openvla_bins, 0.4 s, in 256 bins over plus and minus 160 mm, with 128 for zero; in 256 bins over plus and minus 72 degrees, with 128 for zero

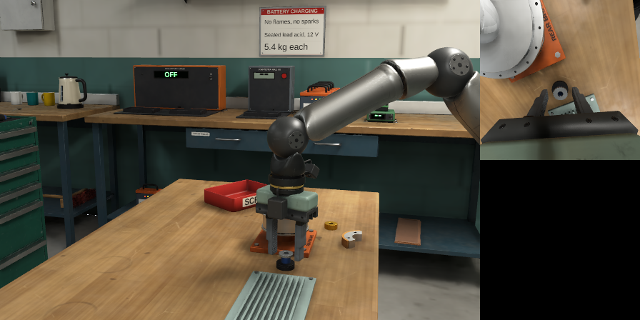R 89 176 972, 0 98 21, 82 12 -55, 48. Camera 406, 0 -98 -21

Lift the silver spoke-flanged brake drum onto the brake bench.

129 64 125 128 155 134 129
